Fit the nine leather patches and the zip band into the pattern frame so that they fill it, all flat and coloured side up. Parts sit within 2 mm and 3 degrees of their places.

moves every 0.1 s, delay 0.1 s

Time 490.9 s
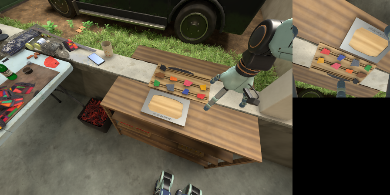C558 R576607318500600499410500543142t500418647i571541647m429541647e558510241

hold
R500497500
R500489501e500490500
R501480501e500480500
R501475502e500474500
R501475502500500500500e500475500
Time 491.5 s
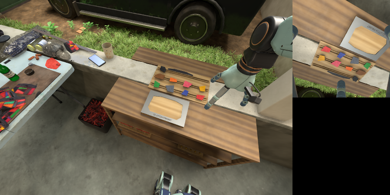C558 R576606319500600500410500543142t500418647i571541647m429541647e559510241

R500477501e500475500
R500482499e500476502
R499489499e501476504
R499498498e501486504
hold
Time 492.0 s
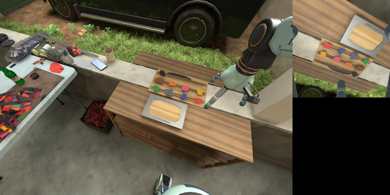C558 R577607319500600500410500543142t500418647i571541647m429541647e559509242

hold
R499497498500500500500
hold
hold
B501503500
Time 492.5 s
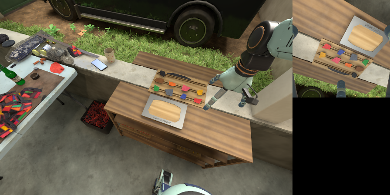C558 R577608319500600499410500543142t500418647i571541647m429541647e559509243

B501507500
B502511500
B503515500
B503519500
B504523500
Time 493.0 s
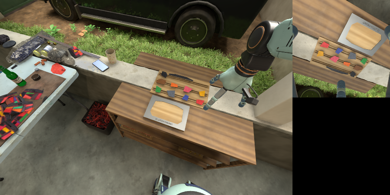C558 R576608319500600499410500543142t500418647i571541647m429541647e560509242

B505527500
B505530500
B505532500
B506534499
B506535499
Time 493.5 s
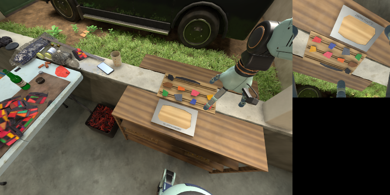C558 R577608319500600499410500543142t500418647i571541647m429541647e560509242

B506536500
R500500500 B506537500
B507537500
B507537500
B506536500
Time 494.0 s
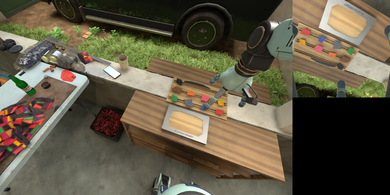C558 R577608319500600499410500543142t500418647i571541647m429541647e561509242

B505533500
B505532500
B505529500
B505526500
B504523500
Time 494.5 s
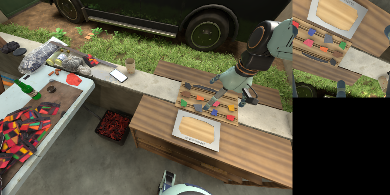C558 R577608319500600499410500543142t500418647i571541647m429541647e560509242

B503520499
B503516499
B502511500
B501507501
hold
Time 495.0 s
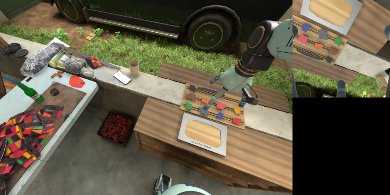C558 R577608319500600499410500543142t500418647i571541647m429541647e560509242

hold
hold
hold
hold
hold
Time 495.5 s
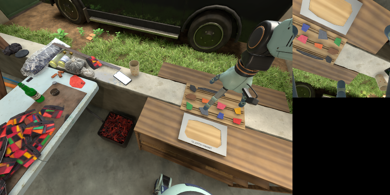C558 R577608319500600499410500543142t500418647i571541647m429541647e559509243

Rt500506503i497499501m503499501
Rt500534510i486493506m513492506
Rt500566508i466483510m533481510
Rt500590492i455478509m543474509
Rt500583474i458480504m540476504
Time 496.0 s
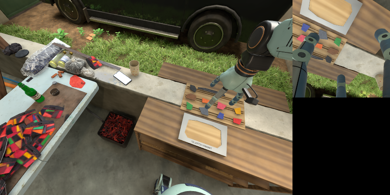C558 R577608319500600499410500543089t500464657i552532654m447530654e559509243

Rt500553475
Ri486493499
Rt500505496i494496499m506496499
Rt500497502i488492490m507496492
Rt500484510i494493475m508496476
